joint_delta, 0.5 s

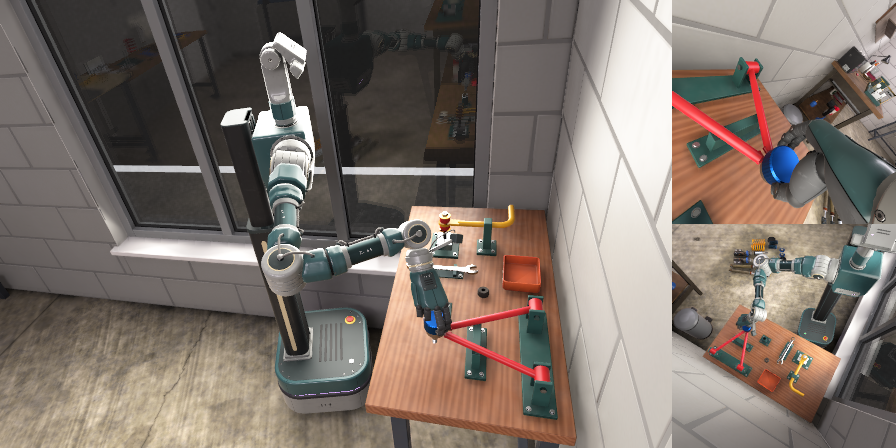R joints -14 75 12 110 38 -95 92, 408 -531 109, 0 -1 -100, 19 -98 1, 49, tips 10 16 124, 25 78 125, 7 81 125, -10 43 56, -22 42 51. Torso joints 680. Base. Camera 286 -1335 1010, -8 81 -58, 99 0 -14

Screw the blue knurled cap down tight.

R740472291439498342663485t514523496i497489499m499487498r500500500l500500500 B500500499
